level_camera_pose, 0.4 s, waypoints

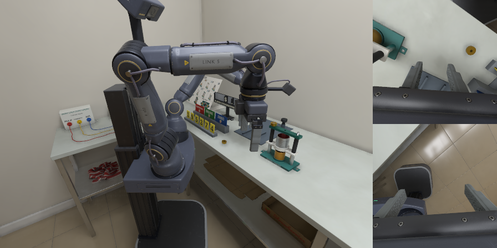R 171 274 461, 0 100 0, -7 0 -100, 110. L 294 435 855, 1 100 0, -82 1 57, 46. Base. Camera 588, -3 43 90, 100 6 0
R543569365500600500493500400110 L573609464501600500418501557046 B500500500

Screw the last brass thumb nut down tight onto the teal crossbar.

L554627475500600500403500474046
